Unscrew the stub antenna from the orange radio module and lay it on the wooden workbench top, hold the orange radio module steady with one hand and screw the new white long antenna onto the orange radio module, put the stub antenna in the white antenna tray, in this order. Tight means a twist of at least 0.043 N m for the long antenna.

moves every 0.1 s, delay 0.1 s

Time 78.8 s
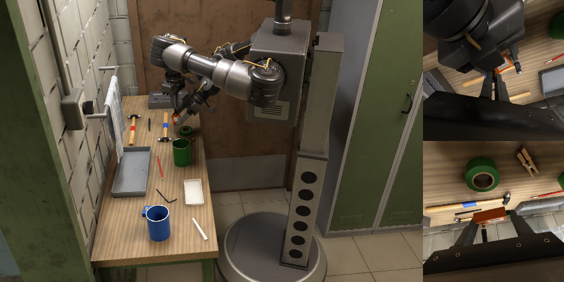C534 R461723625429568482525500403069e517680704 L461709630500600500449500414007e462622572

hold
hold
hold
L499496499
L498492499
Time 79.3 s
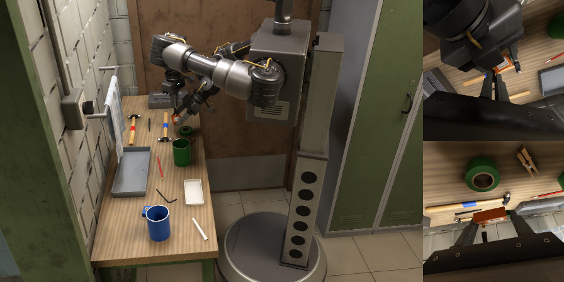C534 R461723625429568482525500403069e517680704 L461708630500600500449500414007e462621572

L495486497501501500500e499485495
L493481493e498477490
L492475483503503501500e491474475
L493473473505506501500e484477460
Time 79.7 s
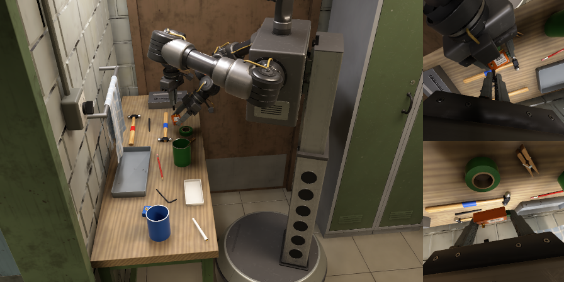C534 R461723625429568482525500403069e517680704 L459702628500600501448501414007e461614567

L496474461508509502500e478480442
L499477452509511503500
L502480445510512504500
L504483443511513505500
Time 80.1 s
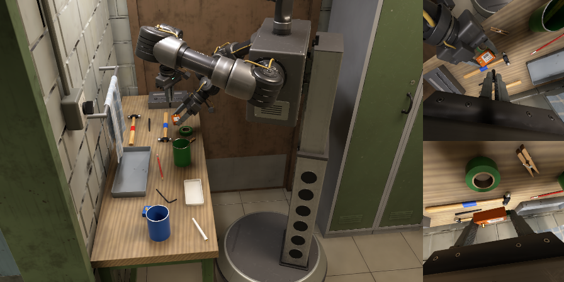C534 R461723625429568482525500403069e517680704 L457693612496599512438508422007e452607542

L505490442511513506500
L505497441511513506500
L504505440511513506500
L504510441511513507500
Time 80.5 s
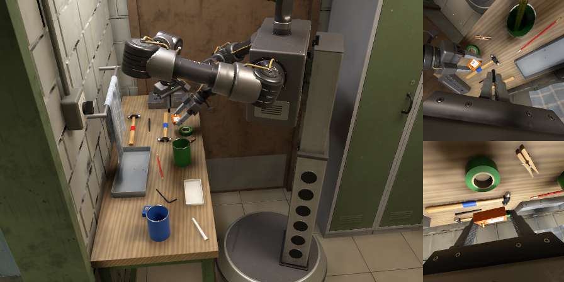C534 R461723625429568482525500403069e517680704 L459689589492595529424513436007e450610508

L505516442511512508500
L505520443510512508500
L504525445509511508500
L504530448509510508500
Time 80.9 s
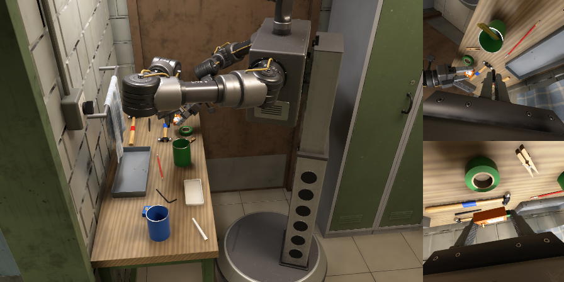C534 R461723625429568482525500403069e517680704 L461696566488589544413512452007e460625472

L504535451509509509500
L504538452508509509500
L504540453508509509500
L503540456508508508500
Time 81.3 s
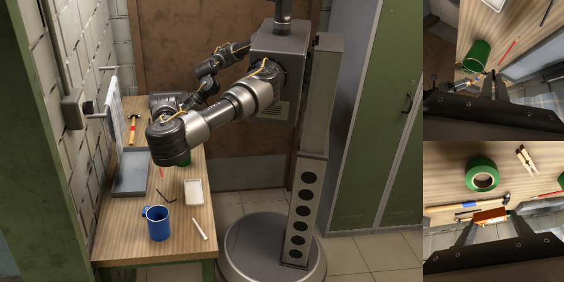C534 R461723624429568482525500403069e517680704 L462710547485582556407507465007e484639446

L502539464506506507500
L502538472504505506500
L501536483503503504500
L501531490502502503500
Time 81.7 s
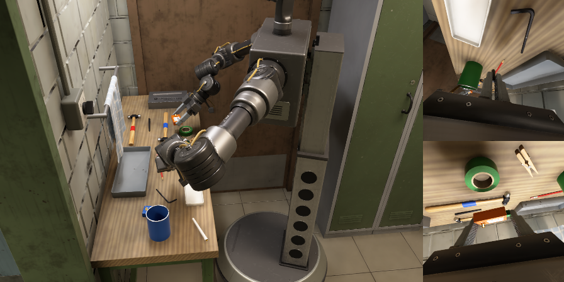C534 R461723624429568482525500403069e517680704 L463725534483575564404501473007e497643438

L501525496
L501520498e494506504
L501516497
L501512496
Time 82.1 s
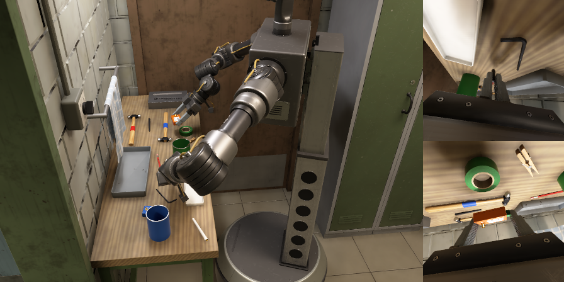C534 R461723625429568482525500403069e517680704 L464735532483574565403500474007e496646440

L501511496
L501511496
L500510498
L500508500499500499515
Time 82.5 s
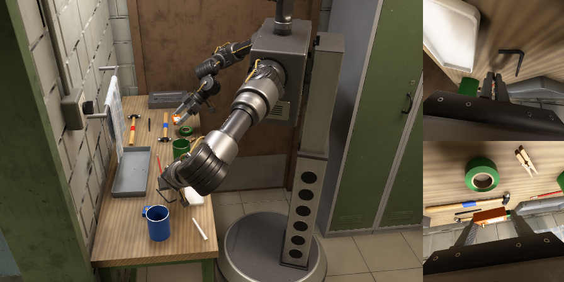C534 R461722624429568482525500403069e517680704 L464737530482573566403499474007e496647439

hold
L500505501498500499500
hold
L500499500
